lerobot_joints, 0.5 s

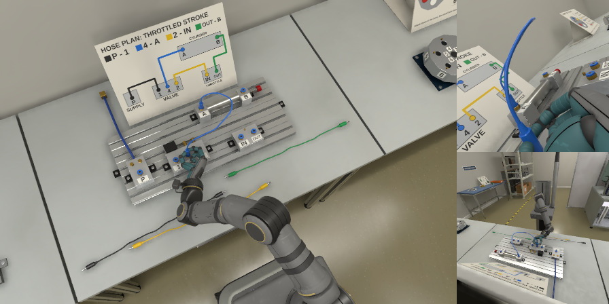R joints -10 62 21 90 52 -75 46, 643 115 931, 96 15 -22, 15 -99 2, 1, tips 16 28 90, 16 46 91, 5 38 52. Torso joints 583. Camera 191 247 2048, 32 -21 -92, -44 -89 4
{"j1.pos": -9.8, "j2.pos": 62.0, "j3.pos": 20.9, "j4.pos": 90.1, "j5.pos": 51.7, "j6.pos": -75.3, "j7.pos": 46.5, "grip.pos": 2, "thumb_x.pos": 15.7, "thumb_y.pos": 28.0, "thumb_z.pos": 89.6, "index_x.pos": 15.6, "index_y.pos": 46.5, "index_z.pos": 91.4, "middle_x.pos": 5.4, "middle_y.pos": 37.7, "middle_z.pos": 52.5, "t1.pos": 583.0}

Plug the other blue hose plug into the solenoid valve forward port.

{"j1.pos": -11.0, "j2.pos": 65.7, "j3.pos": 20.6, "j4.pos": 87.1, "j5.pos": 51.5, "j6.pos": -75.7, "j7.pos": 46.8, "grip.pos": 1, "thumb_x.pos": 18.7, "thumb_y.pos": 52.0, "thumb_z.pos": 73.6, "index_x.pos": 21.6, "index_y.pos": 23.5, "index_z.pos": 71.4, "middle_x.pos": 5.4, "middle_y.pos": 37.5, "middle_z.pos": 52.5, "t1.pos": 582.5}
